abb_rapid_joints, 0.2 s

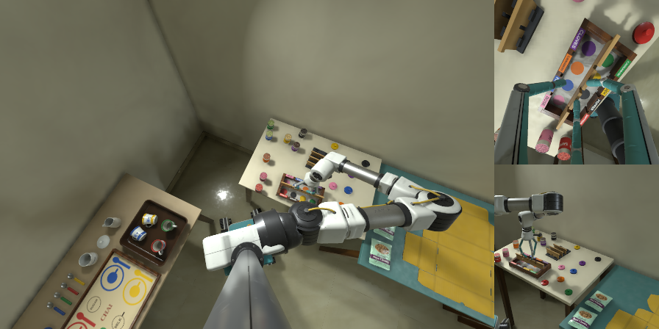R joints 61 105 -94 131 -107 60 66, 206 -405 89, 0 0 -100, -81 59 0, 48, tips 0 -31 199, 26 15 199, -26 15 199. Torso joints 444. Base. Camera 30 -25 1143, 35 -9 -93, -25 -97 -1
MoveAbsJ [60.5,105.3,-94.1,130.8,-107.4,60.5,66.2], vmax, fine, tool0;
g_MoveTo 48.1;
Set_thumb [0.0,-31.3,199.5];
Set_index [26.2,14.8,198.7];
Set_middle [-25.8,15.3,198.8];
Set_torso [443.6];
Set_base [0.0,0.0,0.0];

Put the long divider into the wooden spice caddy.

MoveAbsJ [59.3,103.1,-96.0,129.2,-109.9,58.0,67.7], vmax, fine, tool0;
g_MoveTo 50.2;
Set_thumb [0.0,-31.7,199.4];
Set_index [26.9,15.8,199.5];
Set_middle [-26.6,15.5,199.1];
Set_base [0.0,-0.2,0.0];
